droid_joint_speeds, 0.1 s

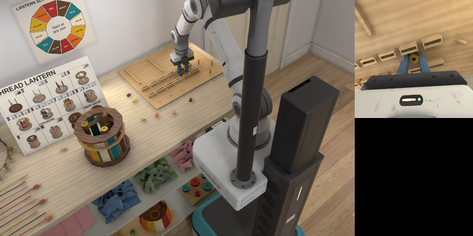R joints 8 48 94 0 38 1, 636 -84 25, 0 0 -100, -18 -98 0, 26. Torso joints 505. Base. Camera -519 619 1092, 61 -33 -72, -56 -83 -9

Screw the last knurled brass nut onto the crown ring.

[0.00, -0.26, -0.01, 0.00, 0.27, 0.00, 1.00, 0.001, 0.000, 0.000, 0.00]
